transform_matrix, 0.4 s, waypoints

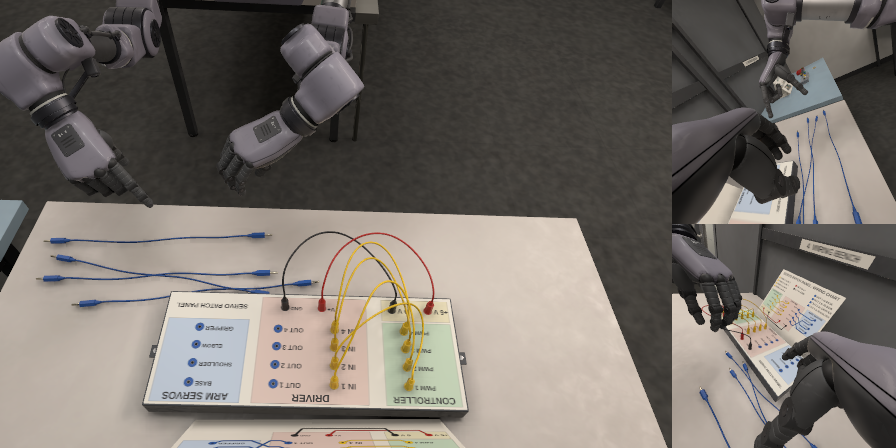R 730 -133 255, -15 29 -95, 86 51 2, 71, tips 15 -12 123, 26 105 125, 5 44 75, -11 40 66, -27 38 60. L 696 56 254, -2 -24 -97, -42 89 -21, 32, tips 15 -24 125, 23 -70 125, 5 -70 125, -13 -70 122, -33 -71 109. Base. Camera 1252 194 839, -61 3 -79, -1 100 4
right matrix: -0.484 0.862 -0.149 0.730 0.812 0.506 0.291 -0.133 0.326 0.019 -0.945 0.255; gripper: 0.071; thumb: 0.015 -0.012 0.123; index: 0.026 0.105 0.125; middle: 0.005 0.044 0.075; ring: -0.011 0.040 0.066; little: -0.027 0.038 0.060
left matrix: -0.910 -0.415 -0.019 0.696 -0.399 0.885 -0.240 0.056 0.116 -0.211 -0.971 0.254; gripper: 0.032; thumb: 0.015 -0.024 0.125; index: 0.023 -0.070 0.125; middle: 0.005 -0.070 0.125; ring: -0.013 -0.070 0.122; little: -0.033 -0.071 0.109
base: 0.000 0.000 0.000

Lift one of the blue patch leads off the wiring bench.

right matrix: -0.462 0.875 -0.143 0.730 0.829 0.484 0.281 -0.140 0.315 0.012 -0.949 0.251; gripper: 0.061; thumb: 0.015 -0.003 0.124; index: 0.025 0.097 0.126; little: -0.027 0.037 0.060
left matrix: -0.907 -0.420 -0.023 0.695 -0.402 0.883 -0.241 0.056 0.122 -0.209 -0.970 0.252; thumb: 0.015 -0.023 0.125; ring: -0.013 -0.070 0.121
